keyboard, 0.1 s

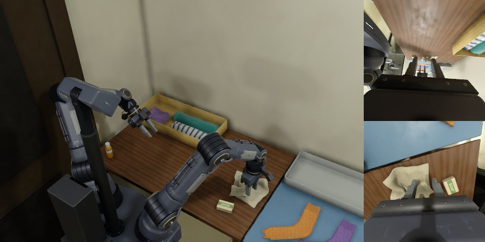R 242 1291 1105, -2 100 -2, -71 -2 -70, 39. L -207 1187 1398, 59 71 -39, 56 -1 83, 35. Base. Camera 1376, -3 63 78, 100 5 0

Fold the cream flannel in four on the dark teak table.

R> d4 f5 s1 L> d1 r1 s8 k1 l2
